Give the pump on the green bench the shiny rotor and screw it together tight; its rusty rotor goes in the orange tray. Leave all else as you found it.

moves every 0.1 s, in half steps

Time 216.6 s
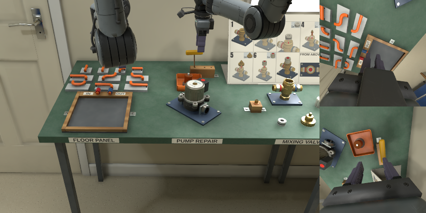C535 R544638556500600500502500600057e576580473 L465638516500600500519500402016e473580430

R512496452
R508496468
R503498486
hold
R500500500
hold
L500500500500500500540
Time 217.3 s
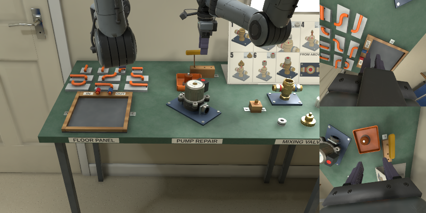C535 R545638550500600500502500600057e578582466 L465638516500600500519500402016e473580430

L500500500500500500540
L500500500500500500540
L500500500500500500540
L500500500500500500540
L500500500500500500540
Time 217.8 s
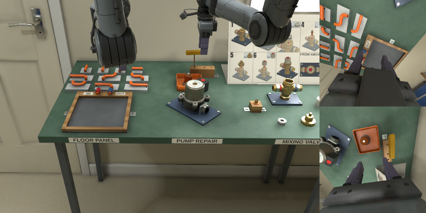C535 R545638550500600500502500600057e578582466 L465638516500600500519500402061e473580430

L500500500500500500532
hold
hold
hold
hold
